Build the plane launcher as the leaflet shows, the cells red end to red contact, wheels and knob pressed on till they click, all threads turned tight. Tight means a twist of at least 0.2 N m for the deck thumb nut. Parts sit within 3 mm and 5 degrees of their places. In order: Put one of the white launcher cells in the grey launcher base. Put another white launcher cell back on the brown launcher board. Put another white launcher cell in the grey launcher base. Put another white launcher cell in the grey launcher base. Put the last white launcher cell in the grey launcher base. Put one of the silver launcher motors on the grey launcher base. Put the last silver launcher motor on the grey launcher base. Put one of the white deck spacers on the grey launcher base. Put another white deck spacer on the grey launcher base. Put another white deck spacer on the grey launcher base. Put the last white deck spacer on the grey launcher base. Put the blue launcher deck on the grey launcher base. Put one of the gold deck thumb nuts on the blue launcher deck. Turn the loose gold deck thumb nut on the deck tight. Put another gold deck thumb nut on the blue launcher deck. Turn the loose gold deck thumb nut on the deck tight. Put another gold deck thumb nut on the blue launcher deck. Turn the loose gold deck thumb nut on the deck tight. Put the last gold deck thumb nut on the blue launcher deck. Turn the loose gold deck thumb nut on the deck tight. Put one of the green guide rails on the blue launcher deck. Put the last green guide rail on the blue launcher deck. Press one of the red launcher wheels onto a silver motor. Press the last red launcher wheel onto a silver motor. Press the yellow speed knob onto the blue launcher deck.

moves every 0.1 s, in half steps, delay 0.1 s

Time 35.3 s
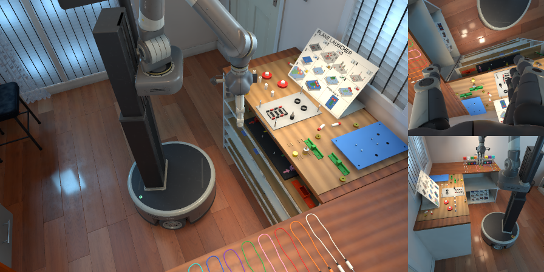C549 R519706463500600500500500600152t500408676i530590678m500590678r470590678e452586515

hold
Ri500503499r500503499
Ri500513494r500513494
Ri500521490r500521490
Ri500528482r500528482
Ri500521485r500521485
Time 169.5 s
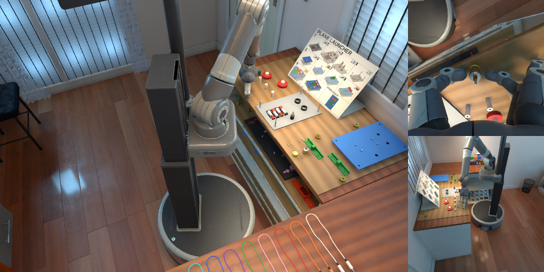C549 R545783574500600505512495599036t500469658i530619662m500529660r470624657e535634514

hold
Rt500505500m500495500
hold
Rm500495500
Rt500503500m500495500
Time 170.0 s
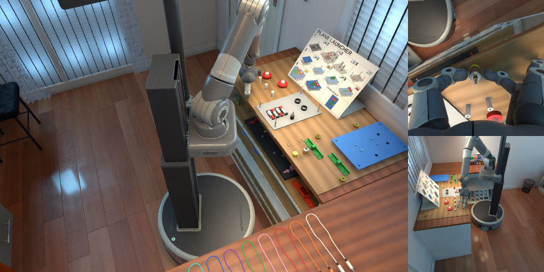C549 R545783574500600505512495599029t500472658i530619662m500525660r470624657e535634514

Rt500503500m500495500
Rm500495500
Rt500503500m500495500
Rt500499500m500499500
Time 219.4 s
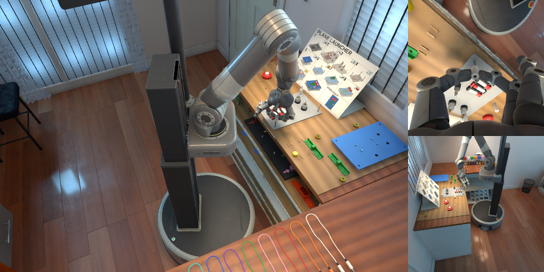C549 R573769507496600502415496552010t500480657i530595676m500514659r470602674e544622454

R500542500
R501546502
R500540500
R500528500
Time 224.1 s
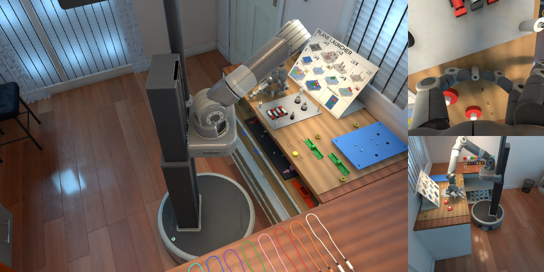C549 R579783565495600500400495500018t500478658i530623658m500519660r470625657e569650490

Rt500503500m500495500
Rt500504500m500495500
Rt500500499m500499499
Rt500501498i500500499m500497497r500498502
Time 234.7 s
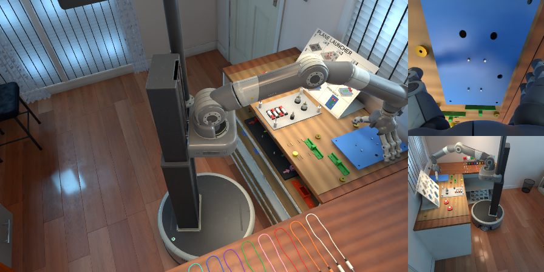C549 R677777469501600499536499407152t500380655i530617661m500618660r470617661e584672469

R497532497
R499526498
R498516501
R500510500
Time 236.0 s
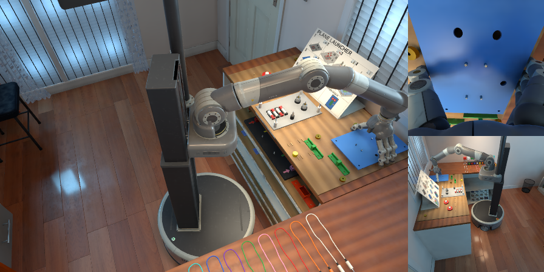C549 R676784469500600500536500407152t500391665i530606669m500605669r470605669e585676468

Rt500507504i500494503m500495503r500495503
Rt500512506i500491504m500492504r500492504
Rt500515508i500491505m500491505r500491505
Rm500492504
R498496501r500492504
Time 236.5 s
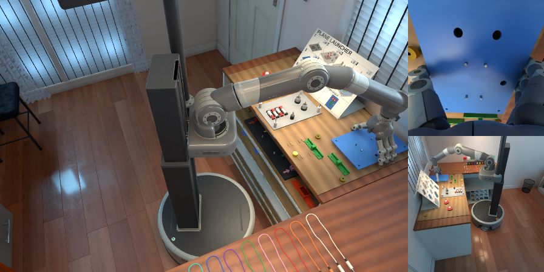C549 R676783469500600500536500407152t500392665i530604669m500604669r470604669e585676468

R500486500
R490472501
R473458499
R446456499
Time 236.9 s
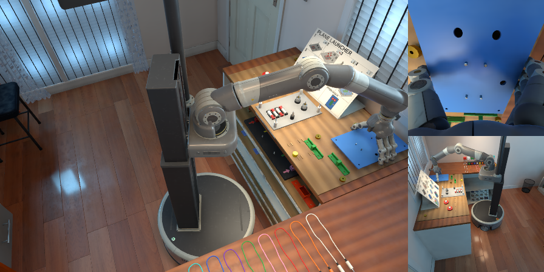C549 R675781469500600500536500407152t500391666i530604670m500604670r470604670e584673469

R423466500
R408474500
R394480499e442406494
R384484499e438412492
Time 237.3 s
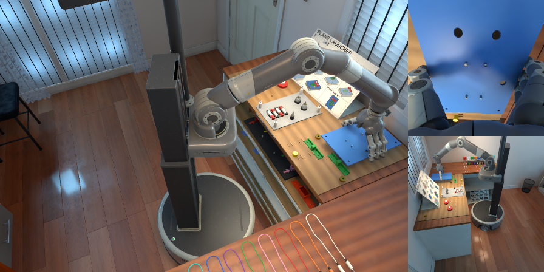C549 R660774469500600500536500407152t500391666i530604670m500604670r470604670e575653469

R379486503
R379488509
R382488522
R388488538
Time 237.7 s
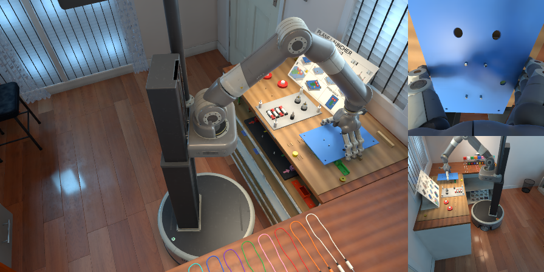C549 R633771469501600500536500407152t500391666i530604670m500604670r470604670e560635469

R400486559
R413486580
R432488595
R449490607
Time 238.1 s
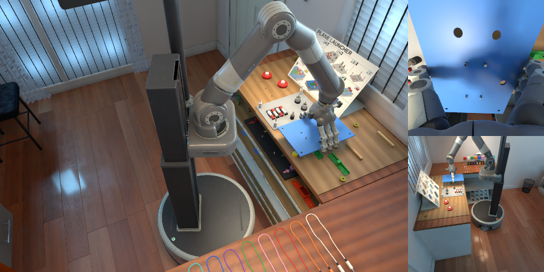C549 R611768482501600500536500407152t500391666i530604670m500604670r470604670e547624474

R464490615
R474490620
R479490620
R481492616
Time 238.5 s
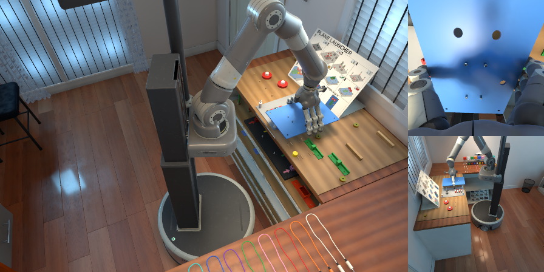C549 R602767507500600500536500407152t500391666i530604670m500604670r470604670e541623485

R483496606
R484502592
R489508564
R492512536
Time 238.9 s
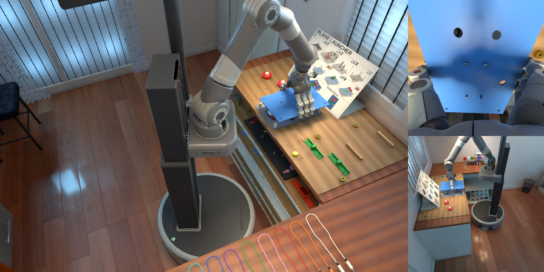C549 R598766531500600499536499407152t500391666i530604670m500604670r470604670e539626496

R493510514
R494508502
R496506498
R497504497
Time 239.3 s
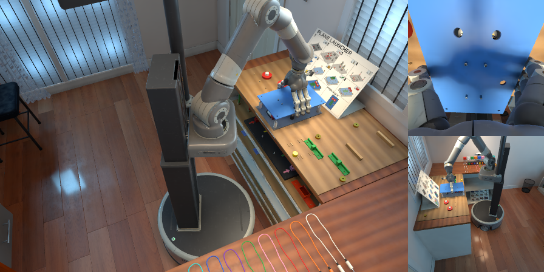C549 R596769536500600500536500407152t500391666i530604670m500604670r470604670e540628499

R497502497
hold
R499500498
hold
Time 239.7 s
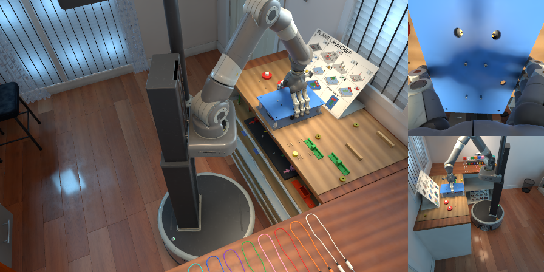C549 R596770536500600500536500407152t500391666i530604670m500604670r470604670e540628499

hold
R498500501
R500508500
R502516499
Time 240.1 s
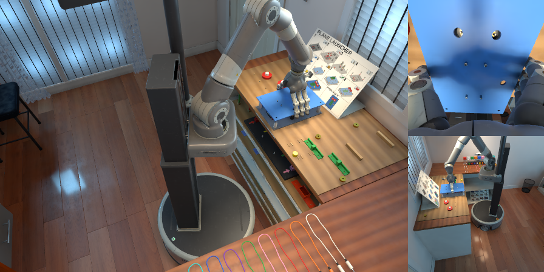C549 R595771536500600500536500407152t500391666i530604670m500604670r470604670e540628499

R502514499
R500510500e509504495
R498502501502500499500
hold
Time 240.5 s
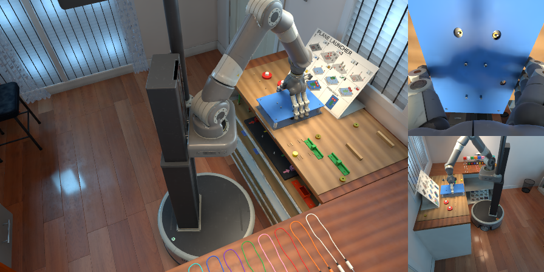C549 R596774536500600500536500407152t500391666i530604670m500604670r470604670e543630500

hold
hold
R500508500
R500516500
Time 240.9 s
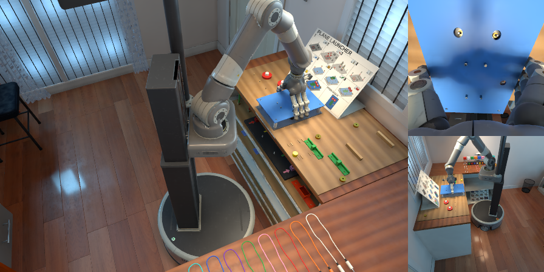C549 R596774536500600501536500407152t500391666i530604670m500604670r470604670e543629499

R500514500
R500508500
hold
R499506498
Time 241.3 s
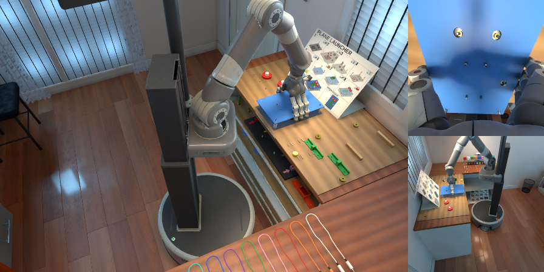C549 R596776536500600500536500407152t500391665i530604670m500604669r470604670e544631500

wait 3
R499506496
R500506497
R500506500
R498506501
R497506503
R496506501
R496506498
hold
R499506498
hold
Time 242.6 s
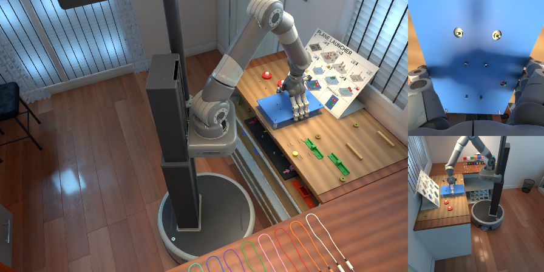C549 R596776536501600500536500407152t500392666i530605669m500604669r470604669e544631500

hold
R500506497
hold
R502506499
R501506502
R500506503
R497506503
R494506500
R495506497
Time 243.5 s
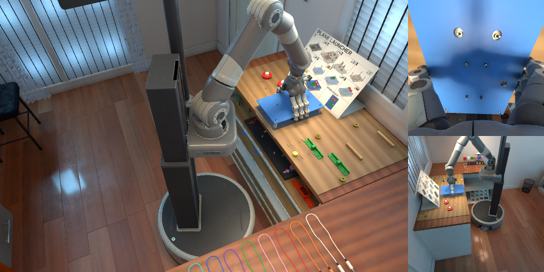C549 R596776536501600500536500407152t500392666i530605669m500604669r470604669e544631500

R496506498
R499506498
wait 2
R500506497
R502506496
R503506497
R504506502
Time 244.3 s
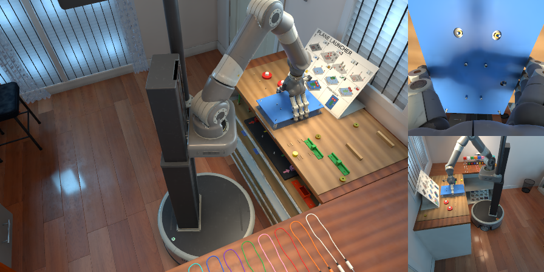C549 R596776536500600500536500407152t500391665i530605669m500604669r470604669e544631500

R501506504
R495500504
R493498501
R495498497
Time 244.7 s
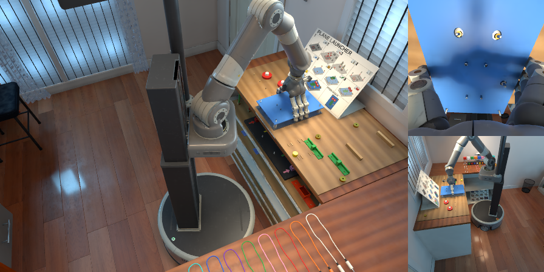C549 R596777536500600500536500407152t500392666i530605669m500604669r470604669e544631501

R499498498
R500498500
R500498500
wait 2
R500500500t500507504i500496502m500496502r500496502
Rt500499500i500500501m500500501r500500501
Rt500498499i500502499m500502499r500502499
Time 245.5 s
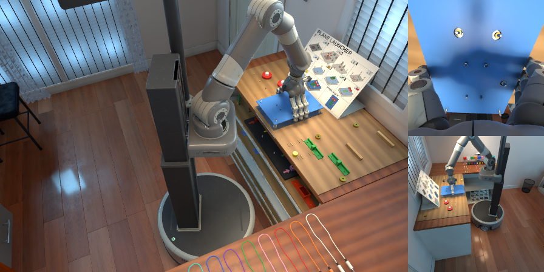C549 R596777536500600500536500407152t500390665i530606669m500606669r470606669e544631501

Rt500497498i500503498m500503498r500503498
Rt500497497i500503497m500503497r500503497
Rt500493493i500509493m500508494r500509493
Rt500494494i500508494r500508494
Rt500496496m500506496
Ri500502498
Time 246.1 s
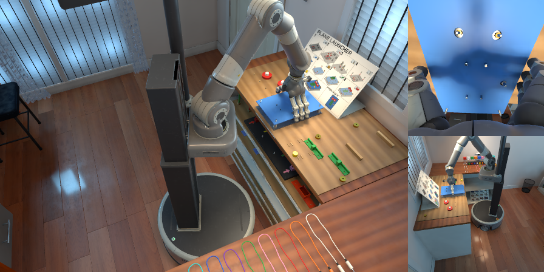C549 R596777536500600500536500407152t500385660i530613664m500612664r470613664e544631501

hold
R500492500
R500476500
R500462500
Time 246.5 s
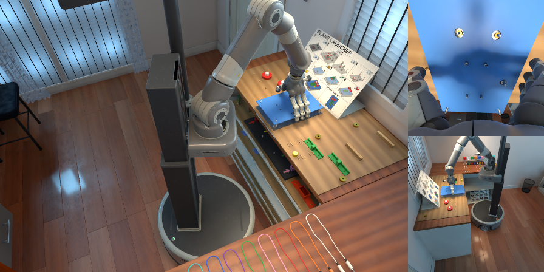C549 R596776536500600501536500407152t500384659i530614662m500615662r470615662e544631500

R499456498
R502460499
R500470500
R500482500
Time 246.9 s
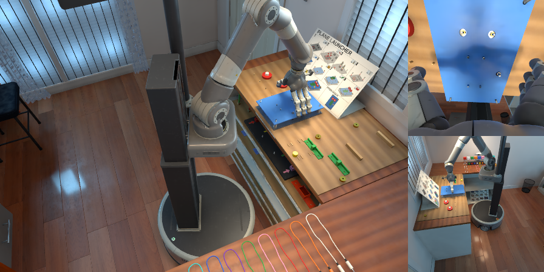C549 R596767536500600501536500407152t500384659i530614662m500615662r470615662e539626497

R500490500
R500494500
hold
hold
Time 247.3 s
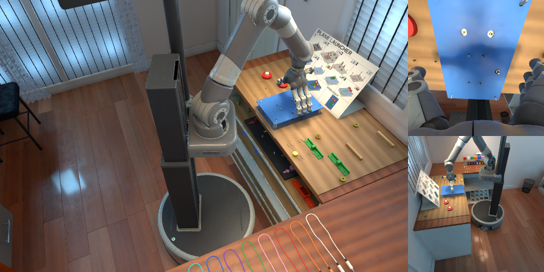C549 R596765536500600501536500407152t500384659i530614662m500615662r470615662e538625496

hold
Rt500501501m500499500
Rt500506506i500504499m500494505r500503499
Rt500515512i500507497m500485511r500505498
Rt500521515i500509496m500479514r500507497
Rt500520513i500505497m500481512r500503499
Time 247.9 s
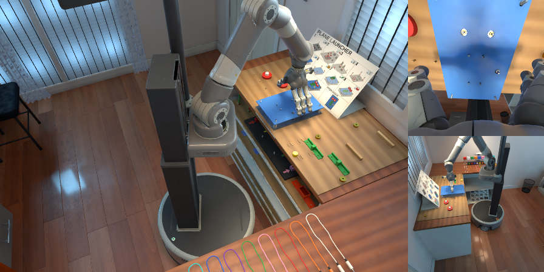C549 R596765536500600500536500407152t500391665i530620660m500607669r470619660e538625496

Ri500503498r500502499
Rt500507504i500501499r500503498
hold
hold
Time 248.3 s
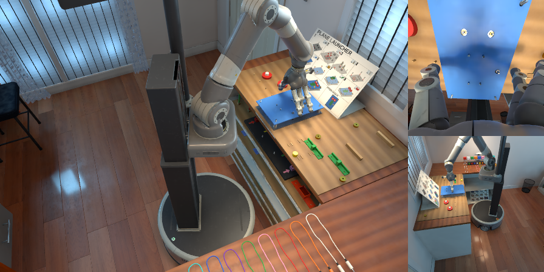C549 R596765536500600500536500407152t500406675i530624657m500591678r470624657e538625497

R500476500t500509500m500491500
R500448500t500512500m500488500
R502420499t500512500m500489500
R502404496t500509499m500490499
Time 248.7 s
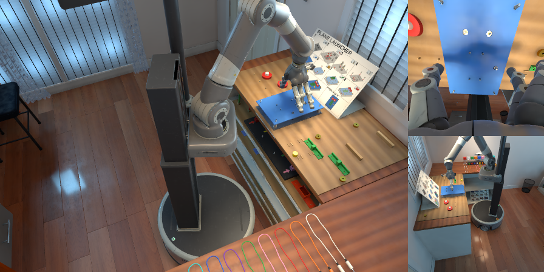C549 R596757536500600501536500407141t500416676i530624657m500581679r470625657e535623495

R503410476498502501500t500508500m500489500
R508432451498504501500t500507500m500489500
R515476419498508501500t500507500m500489500
R521516395498512501500t500507500m500489500
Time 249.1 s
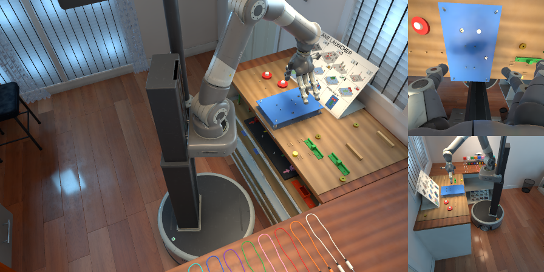C549 R597740528501600500534500406120t500425676i530625657m500569678r470625657e527616487

R522532387501512502500t500507500m500489500
R520532385500510500500t500507500m500489500
R520530385500512500500t500508500m500489500
R520530388500512500500t500509500m500489499
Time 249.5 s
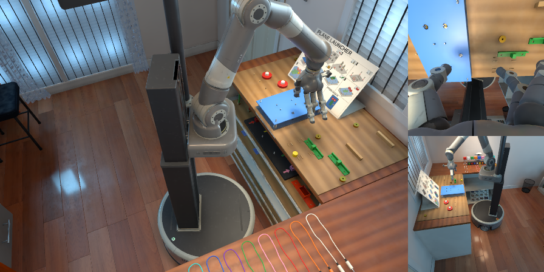C549 R602746503500600501526501403100t500432676i530625657m500556678r470625657e528615480

R523532385497512500500t500509499m500488493
R522532387497512500500t500509499m500488488
R526534389500512500500t500509499m500487483
R533536390500512500500t500509500m500489488
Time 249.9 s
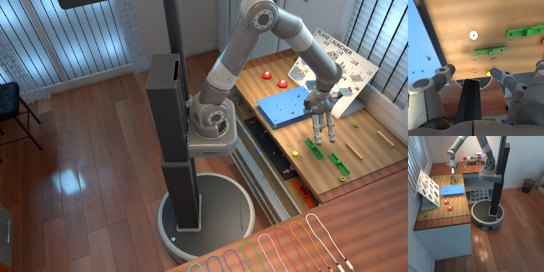C549 R607754478500600500517500401075t500442676i530625657m500540670r470625657e534617474

R543538397499512498500t500510497m500496493
R555542411499514498500t500512491m500497498
R576546438499514498500t500512487m500497499
R593546470499512498500t500512485m500497500
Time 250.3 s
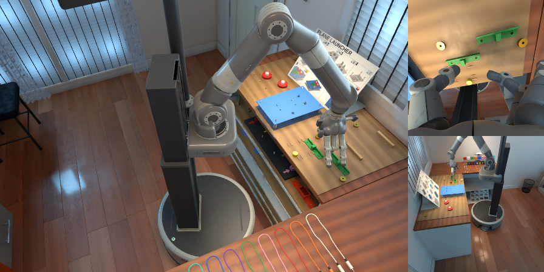C549 R618763456500600501506501400054t500455671i530625657m500532660r470625657e546623468

R598540516499508498500t500511489
R595532553499506498500t500507499i500498502m500492497r500498502
R590524578t500496504i500501500m500499500r500499500
R584518589t500499499
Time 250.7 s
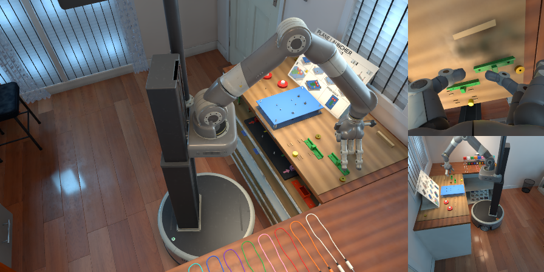C549 R639771461499600500500500400037t500467659i530624657m500527659r470624657e563637470

R579516593t500500497r500501499
R575516594t500503497
R575516594t500503499m500501500
R575514591t500504499i500500499m500498499
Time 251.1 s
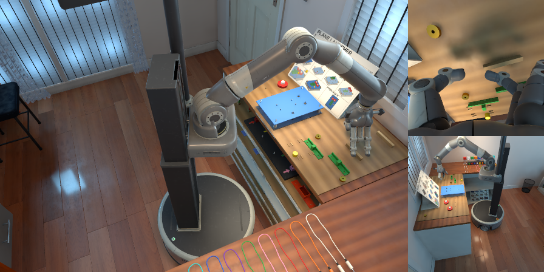C549 R657775481499600500501500400039t500466658i530624658m500529660r470622660e572651480

R570514585t500502500i500501499m500501500r500503497
R561514574i500502498
R541514554i500503497
R523514533i500504497
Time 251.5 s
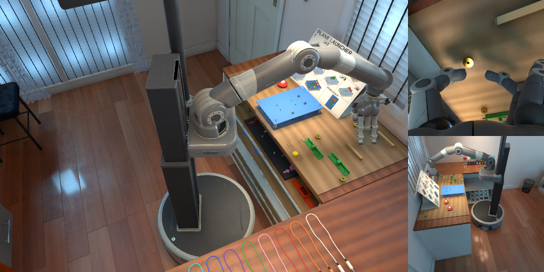C549 R671778499499600500501500400037t500468658i530622659m500529660r470622659e580670488

R509512516r500504496
R500508506i500503497
R497504500i500501499
hold
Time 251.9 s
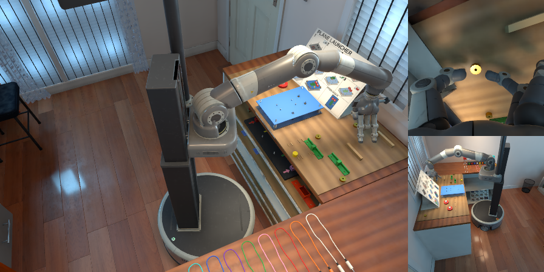C549 R673781502500600500501500400038t500468658i530625657m500530660r470622659e581676489

hold
R500512500
R500524500
R500526497
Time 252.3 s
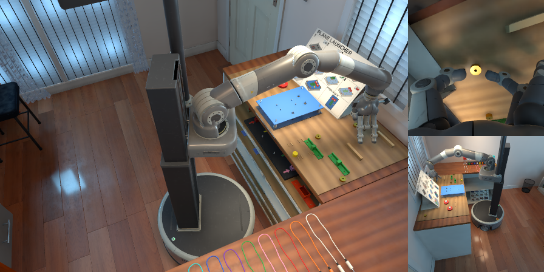C549 R673783502500600500501500400038t500468658i530625657m500530660r470622659e582676489

R500520497
R500512500
R500508500
hold
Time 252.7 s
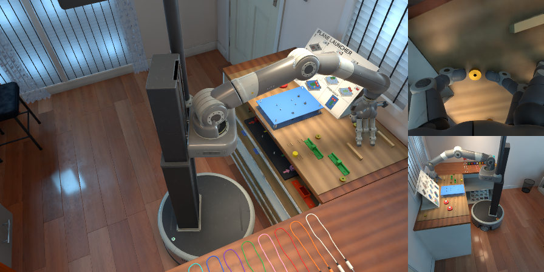C549 R673787502500600500501500400038t500468658i530625657m500530660r470622659e582679489

hold
Rt500505500m500495501r500503498
hold
Rm500495500
Rt500504500m500495500
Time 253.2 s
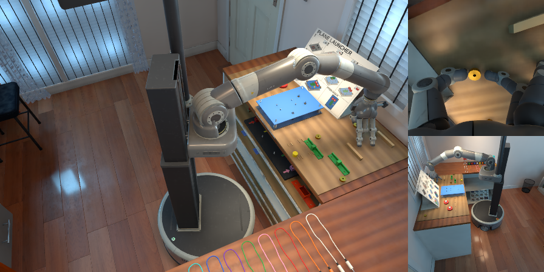C549 R673786501500600500501500400032t500472658i530625657m500527660r470624658e582679489

Rm500495500
Rm500495500
Rt500503500m500495500
Rt500503500m500495500
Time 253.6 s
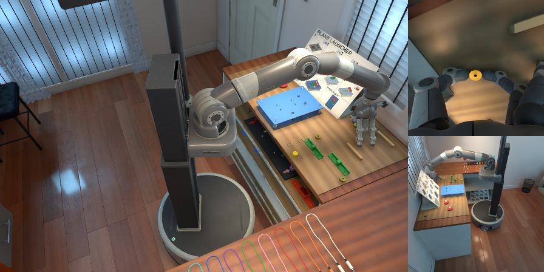C549 R673787502500600500501500400024t500474658i530625657m500522660r470625657e582679489

Rt500499499m500499499
Rt500501498i500497502m500496498r500497502
Rt500503498i500493506m500494497r500493506
Rt500504498i500493506m500493497r500493506
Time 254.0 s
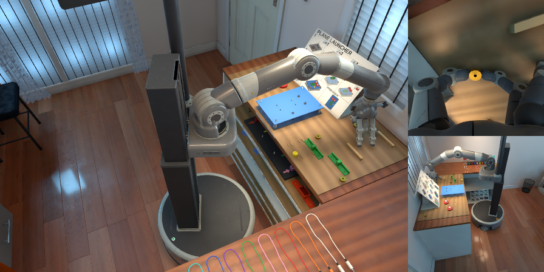C549 R673787501500600500501500400023t500474657i530623658m500520660r470623658e582679489

Rt500505498i500492506m500493497r500492506
Ri500492506m500493497r500492506
R500492503t500505499i500492506r500492506
R500478503i500492506r500492506
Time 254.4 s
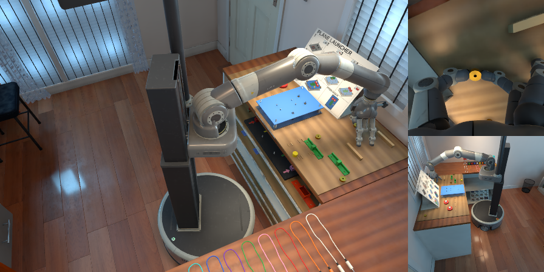C549 R673786501500600499501499400021t500475657i530617663m500519659r470617663e582679489

R492458491i500492505r500492505
R480438470i500492505r500492505
R462440446i500492505r500492505
R442464423i500492505m500492497r500492505e467408462
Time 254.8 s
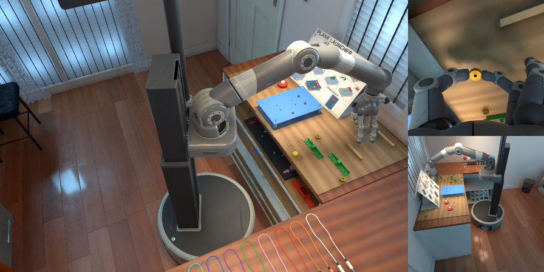C549 R669776497501600500501500400020t500476658i530607670m500519659r470607670e580670488

R426478435501494502500i500492505r500492505
R412476480500484503500i500493504r500492504
R412470539498474501500
R430470584498470501500
